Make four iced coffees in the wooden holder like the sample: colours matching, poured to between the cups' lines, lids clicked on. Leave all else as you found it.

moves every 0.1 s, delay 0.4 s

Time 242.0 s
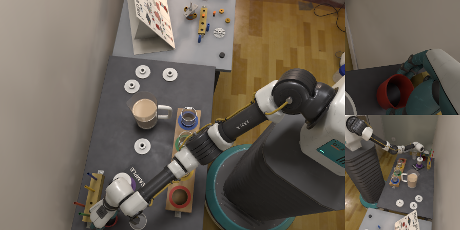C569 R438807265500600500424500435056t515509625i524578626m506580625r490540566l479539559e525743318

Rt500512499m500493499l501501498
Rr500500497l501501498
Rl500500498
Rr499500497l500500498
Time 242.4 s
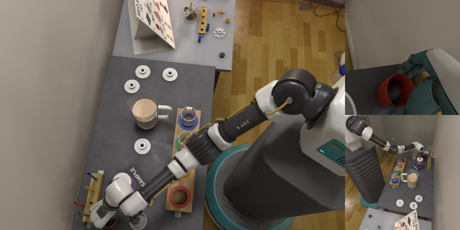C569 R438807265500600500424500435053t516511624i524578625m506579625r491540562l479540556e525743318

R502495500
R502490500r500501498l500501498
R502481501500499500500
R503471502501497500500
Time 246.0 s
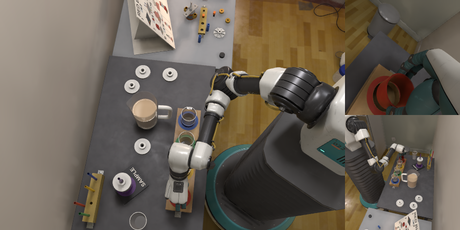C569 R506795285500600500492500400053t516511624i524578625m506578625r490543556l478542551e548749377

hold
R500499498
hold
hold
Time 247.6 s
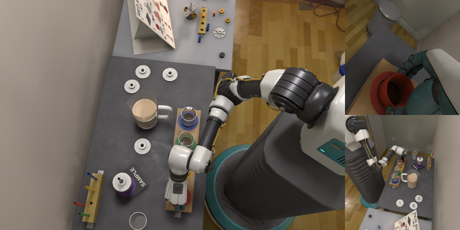C569 R505803285498600500491500400053t516511624i524578625m506578625r490543556l478542551e552753374

Rt501495500i500505500m500505500
Rt500494500i500508500m500509500r500498504l500498503
Rt499498500m500507500l500499503
Rm500504500r500498507l501498506
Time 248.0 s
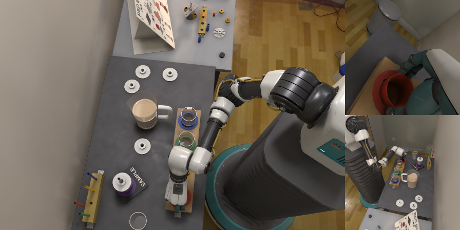C569 R505805285498600500491500400055t515509624i524579625m506579626r490543556l478542551e554754373

Rt499502500r500500504l500499503
Rr500500503
Rr500500502l500500502
Rr500500502
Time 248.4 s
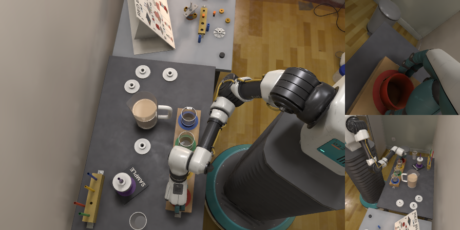C569 R505805285498600500491500400068t515504624i524587625m506588626r490541559l478541553e554754373

Rr500500502
Rr500500502l500500502
R500496499t500495500i500505500m500505500
R500491499r500499501
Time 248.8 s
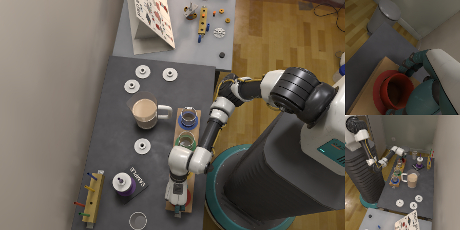C569 R505805285498600500491500400067t515506624i524587625m506588626r490541563l478540557e554754373

R500482499t500496500m500504500r500499501l501499501
R501473499
R499466498
R495465496
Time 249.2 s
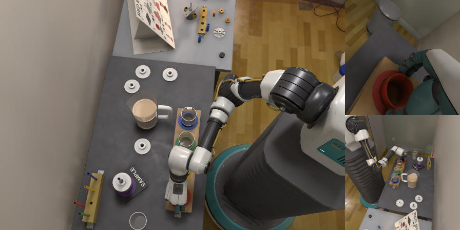C569 R505804285498600500491500400071t515504625i524590625m506590626r490541565l478540559e554754373

R488469492
R479476487500500499500
R471484481
R464491475
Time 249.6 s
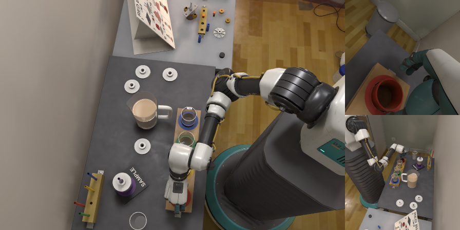C569 R505794285498600500491500400076t515501625i524592625m506592626r490540566l479539560e549751376

R463495471
R464496468
R463494469500500499500
R460489473
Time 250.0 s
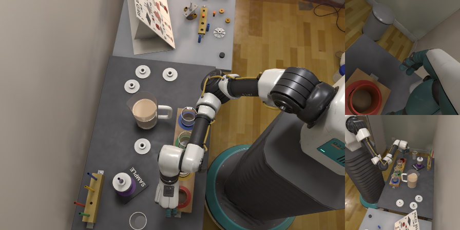C569 R496786280499600500491500400076t515501624i524592625m506592626r490540566l479539560e539747373

R461488480
R466491486
R476497491
R487501494
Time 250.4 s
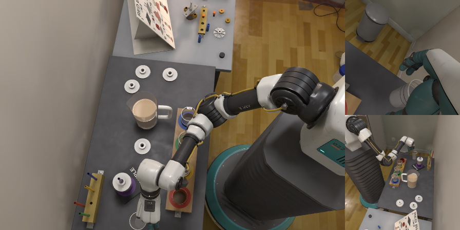C569 R481785268500600500492500400076t515501624i524592625m506592626r490540566l479539560e534752352

R495502497
hold
hold
R501499500
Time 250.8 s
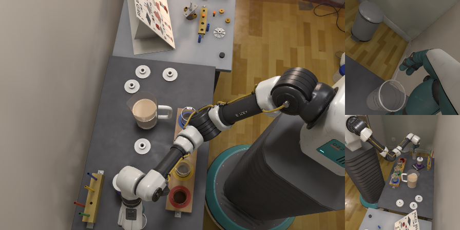C569 R469782263501600500492500400076t515501624i524592625m506592626r490540566l479539560e527748339

hold
R501499500500499500500
hold
hold
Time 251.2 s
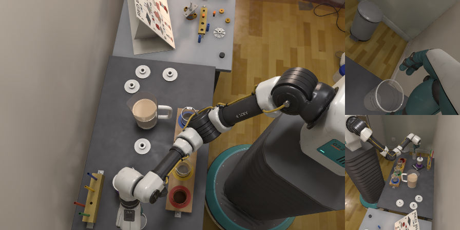C569 R468783262500600500492500400076t515501624i524592625m506592626r490540566l479539560e527748337

R502501501
R502505501
R502511502500501500500
R502515502t500505500i500494500m500494500
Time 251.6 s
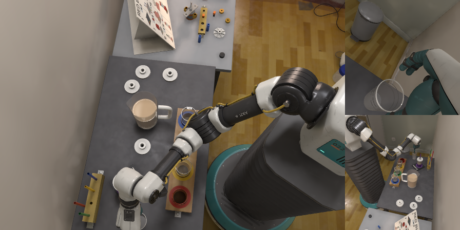C569 R468783262500600500492500400076t515501624i524592625m506592626r490540566l479539560e527748337

R502517501t500511500i500488500m500488500
R502517500500500501500t500511500
R502512500t500503500i500499500m500499499r500500499l500500499
R501508500t500507500i499497500m500497499r500500497l500500498
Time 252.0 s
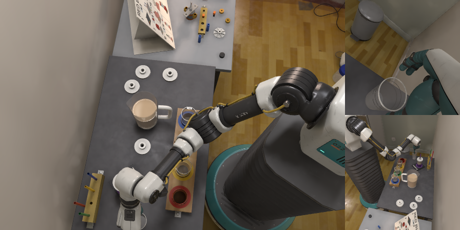C569 R468787262500600500492500400076t515501624i524592625m506592626r490540566l479539560e527748337

R501503500t500507499i499497500l501500497
Rr500500497
Rt500506500i500496500m500496500r500500497l501501497
Ri500495500m500495500r500500497
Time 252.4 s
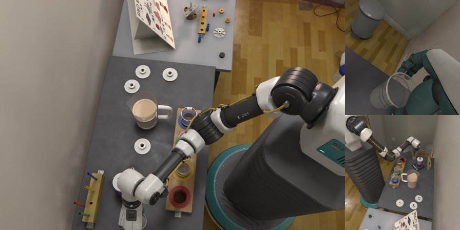C569 R468793263500600500492500400058t515510625i524583625m506583625r490540566l479539559e529750337

Rt501507500r500500497l500500498
Rr500500497l500500498
hold
hold
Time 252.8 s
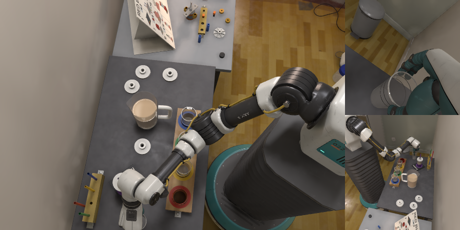C569 R468794263500600500492500400053t515513624i523581625m506581625r490540562l479539556e530750337

Rt500506499i500497499m500497499r499502499l500501499
Ri500498500
R502499501t500505500m500498500l500501500
Rr500501501l500500501
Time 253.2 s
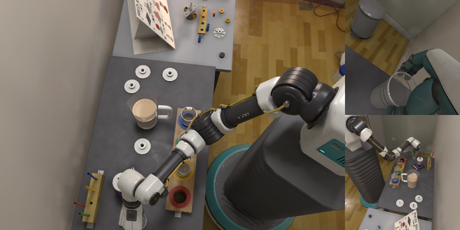C569 R468794263500600500492500400053t515513625i524580626m506581625r490540559l479540554e530750337

hold
R501498501r500500501
Rt501506499m500497499
Ri500497499
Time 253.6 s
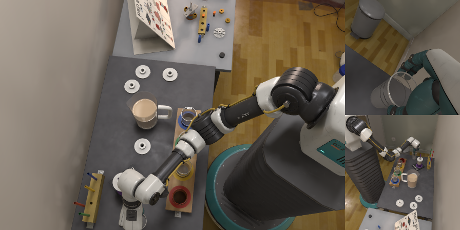C569 R468794263500600500492500400053t515513624i524580626m506581625r490541558l478541553e530750337

R501496500m500496499r500500499
R501491500
R501482499t500505500m500497500
R502472499500499500500
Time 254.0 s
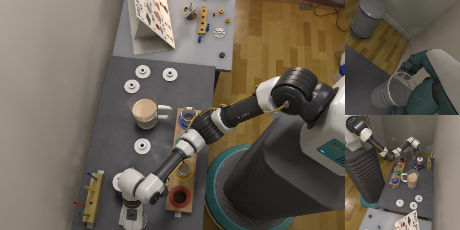C569 R468794263500600500492500400053t515513625i524580626m506581625r490542559l478541554e530750337

R504467501500497500500i499498500
R507467503500495500500t500506500r500500501
R512473507500493500500
R519481511500492499500
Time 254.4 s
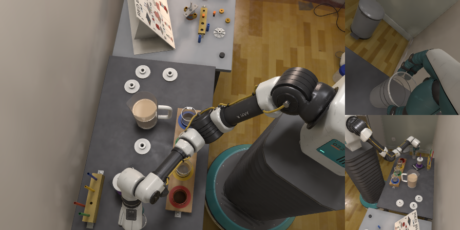C569 R468790263500600500492500400053t515512624i524580625m506581625r490542559l478540554e529750338

R528489517500489499500
R538493522500486500500
R544495524500484500500
R547495524500482499500
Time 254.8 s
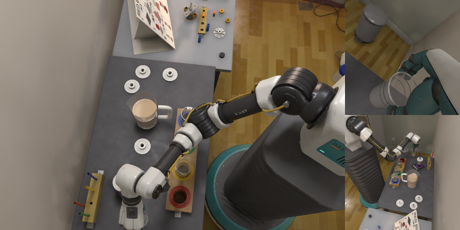C569 R471779265499600500499500400053t515513625i523580625m506581625r490541560l478540554e526747341

R545494524500482499500
R544492524500484499500
R539493522500487499500
R532496518500490499500
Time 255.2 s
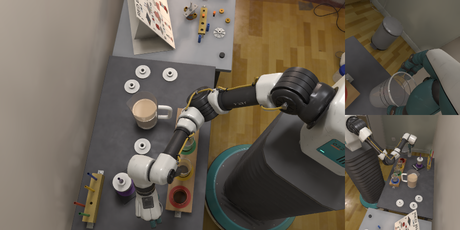C569 R485777273499600500517500401053t515513625i523580625m506581625r490541560l478540554e526745356

R523501513500492499500
R514504507
R507504503500498500500
R503502500500499500500
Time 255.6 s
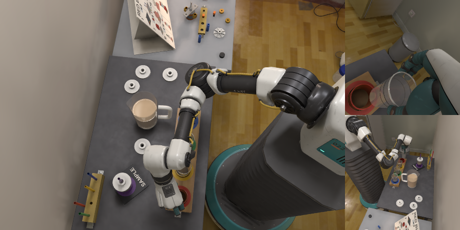C569 R501775282500600500537500407053t515513625i523580625m506581625r490541560l478540554e525736373

R501500499
hold
hold
hold
